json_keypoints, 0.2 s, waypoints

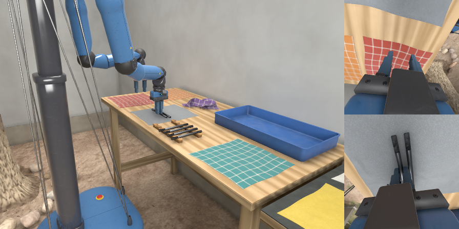R 429 2 20, 0 0 -100, 100 0 0, 11. L 420 221 100, -1 0 -100, -100 0 1, 45. Base. Camera -265 -1200 478, 52 79 -32, 84 -54 1
{"right": {"points": [429.4, 2.3, 139.8, 413.3, 1.9, 19.9, 444.6, 1.9, 19.7]}, "left": {"points": [420.4, 220.4, 220.5, 387.3, 220.8, 100.7, 452.3, 221.0, 100.3]}, "base": [0.0, 0.0, 0.000]}

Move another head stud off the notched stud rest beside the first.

{"right": {"points": [429.2, 2.1, 136.9, 418.7, 1.8, 16.9, 439.0, 1.8, 16.9]}, "left": {"points": [420.3, 220.3, 220.6, 387.2, 220.7, 100.8, 452.2, 221.0, 100.4]}, "base": [0.1, 0.1, 0.000]}
